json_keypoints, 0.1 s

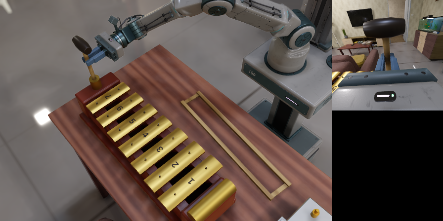R 713 -385 1127, 100 0 -5, 0 -100 1, 14. Camera 1001 479 1970, -34 -49 -81, -76 64 -7
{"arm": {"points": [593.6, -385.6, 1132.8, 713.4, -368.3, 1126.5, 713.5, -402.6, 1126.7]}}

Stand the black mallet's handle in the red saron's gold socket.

{"arm": {"points": [592.8, -385.2, 1129.7, 712.7, -375.1, 1123.4, 712.7, -395.1, 1123.5]}}
